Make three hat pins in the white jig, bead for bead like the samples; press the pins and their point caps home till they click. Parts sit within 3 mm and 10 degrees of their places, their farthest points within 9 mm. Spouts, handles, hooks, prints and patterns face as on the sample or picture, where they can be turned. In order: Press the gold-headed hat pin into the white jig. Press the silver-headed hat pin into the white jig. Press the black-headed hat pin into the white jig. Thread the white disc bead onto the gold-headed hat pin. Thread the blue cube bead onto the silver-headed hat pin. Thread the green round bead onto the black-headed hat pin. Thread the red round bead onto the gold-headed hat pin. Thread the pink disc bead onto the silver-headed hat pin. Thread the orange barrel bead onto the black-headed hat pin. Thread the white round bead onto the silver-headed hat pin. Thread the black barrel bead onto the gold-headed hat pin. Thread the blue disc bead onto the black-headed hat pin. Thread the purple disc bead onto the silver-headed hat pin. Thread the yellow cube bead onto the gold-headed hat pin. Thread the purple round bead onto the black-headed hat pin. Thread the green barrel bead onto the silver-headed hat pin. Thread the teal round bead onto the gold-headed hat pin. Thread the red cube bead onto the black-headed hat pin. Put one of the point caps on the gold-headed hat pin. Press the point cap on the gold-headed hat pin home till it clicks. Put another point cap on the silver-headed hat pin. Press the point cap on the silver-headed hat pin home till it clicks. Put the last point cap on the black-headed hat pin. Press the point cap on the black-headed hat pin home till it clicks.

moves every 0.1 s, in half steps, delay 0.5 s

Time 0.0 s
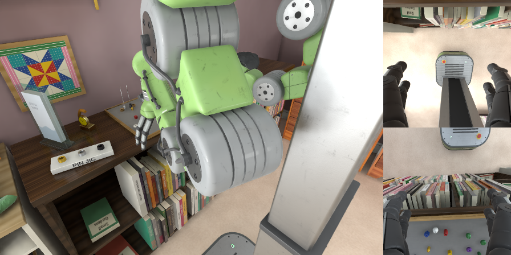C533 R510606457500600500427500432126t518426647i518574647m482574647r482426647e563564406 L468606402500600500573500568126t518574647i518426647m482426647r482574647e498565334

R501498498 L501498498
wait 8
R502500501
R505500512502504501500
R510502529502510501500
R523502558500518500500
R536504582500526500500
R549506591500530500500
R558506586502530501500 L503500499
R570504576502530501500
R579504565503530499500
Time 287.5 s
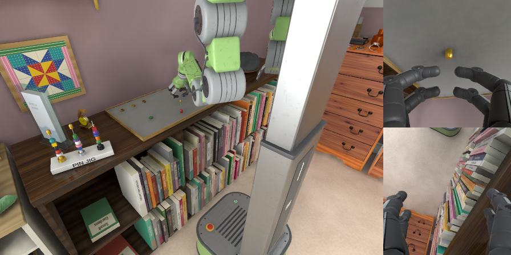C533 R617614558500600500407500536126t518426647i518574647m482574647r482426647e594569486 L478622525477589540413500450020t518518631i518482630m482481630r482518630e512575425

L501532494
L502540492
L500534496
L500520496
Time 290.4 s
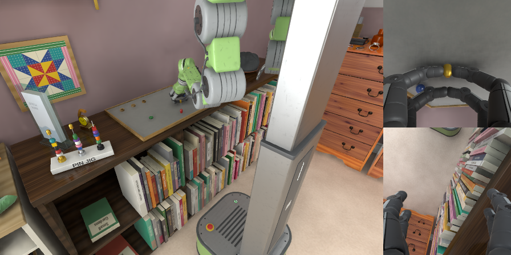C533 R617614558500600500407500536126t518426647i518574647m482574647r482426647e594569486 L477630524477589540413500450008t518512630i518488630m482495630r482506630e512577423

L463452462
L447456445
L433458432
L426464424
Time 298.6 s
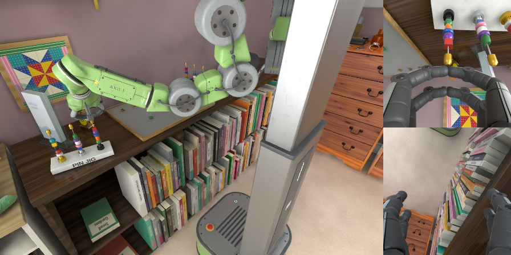C533 R617613557500600500407500536126t518426647i518574647m482574647r482426647e594569486 L402591418470579554413500450000t518507631i518494631m482494631r482506631e493566396

Li500528479r500472476
Lt501482488
L499532497
L501518498
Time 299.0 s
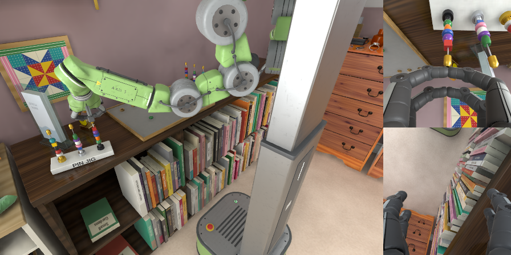C533 R617614558500600500407500536126t518426647i518574647m482574647r482426647e594569486 L402591418469579553413499450000t518506628i518495628m482494630r482506630e494567396

L501504498i500527479m500528475
L501496498t500488492i500520486m500521483r500479484
L502492496t500499498i500504496m500505495r500496495
L502490496t500508502i500491502m500492501r500508501
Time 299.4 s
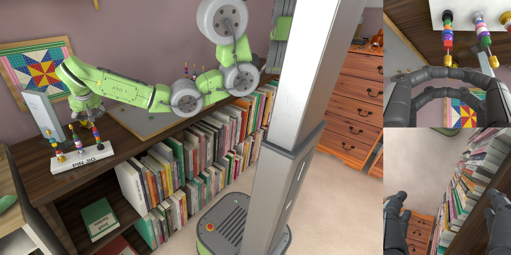C533 R617614558500600500407500536126t518426647i518574647m482574647r482426647e594569486 L402592418468579553413498450000t518505627i518495627m482495630r482505629e493567396

Lt500509502i500490502m500491501r500510501
hold
hold
Li500497500m500498500
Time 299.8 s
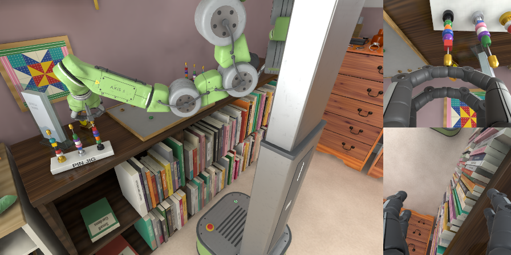C533 R616613557500600500407500536126t518426647i518574647m482574647r482426647e594569486 L402591418470579553413500451000t519505629i518496629m482495630r482505629e493567396

Lt500502500i500497500m500497500r500503500
Li500497500
hold
L503500499
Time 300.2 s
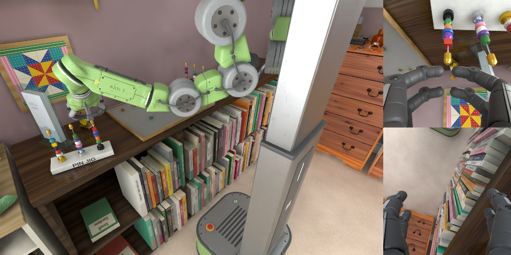C533 R617613557500600500407500536126t518426647i518574647m482574647r482426647e594569486 L402590417470579553413500450011t519514631i518487630m482487630r482514630e493566396

L503508499
L503518499
L501524498
L502524496
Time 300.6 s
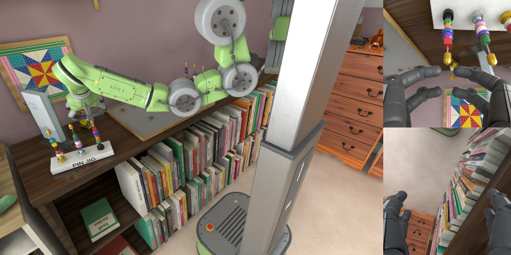C533 R617613557500600500407500536126t518426647i518574647m482574647r482426647e594569486 L402590417470579553413500450017t519516631i518484631m482484631r482517630e493566396

L502514496
hold
hold
Lt500496500i500503500m500503500r500498500
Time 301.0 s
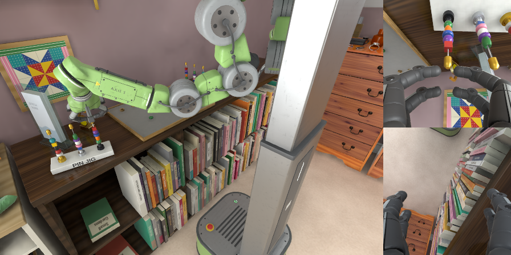C533 R617613557500600500407500536126t518426647i518574647m482574647r482426647e594569486 L402592418470579553413500450017t519516631i518483631m482483631r482517630e494567396

Lt500494500i500505500m500505500r500495500
Li500505500m500505500
Lt500501500i500505500m500505500r500495500
Li500500499m500505500r500495500
Li500500499m500505500r500495500
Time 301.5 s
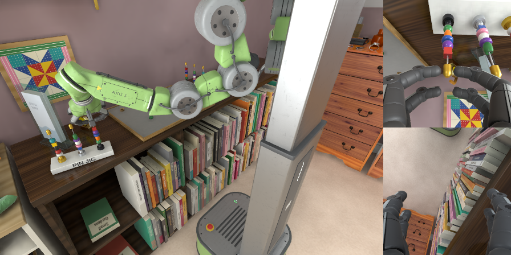C533 R617613557500600500407500536126t518426647i518574647m482574647r482426647e594569486 L402595417470579554413500451017t519516631i518483631m482483631r482517630e494568396

Lm500505500r500495500
Lm500505500r500495500
Lt500498499i500503499m500502499r500498499
Lt500494497i500507497m500506496r500495496
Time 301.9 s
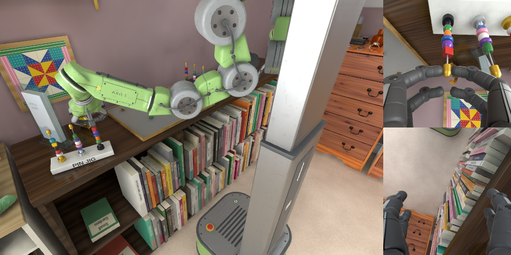C533 R617613557500600500407500536126t518426647i518574647m482574647r482426647e594569486 L402595417470579553413500451010t519513631i518487631m482489631r482512630e494568396

Lt500492496i500511495m500509493r500491494
Lm500510493r500491494
Lt500493497i500511495r500491495
L503496499
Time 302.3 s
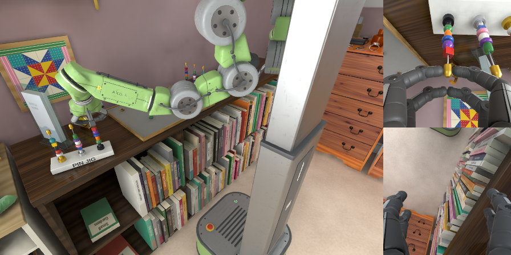C533 R617613557500600500407500536126t518426647i518574647m482574647r482426647e594569486 L402595417470579553413500450011t519514631i518487630m482494631r482507631e494568396

L503494499
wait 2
L501498498t500495497i500508495m500507496r500493496
Lt500498499i500503499m500503499r500497499
Lt500501500i500499500m500499500r500501500
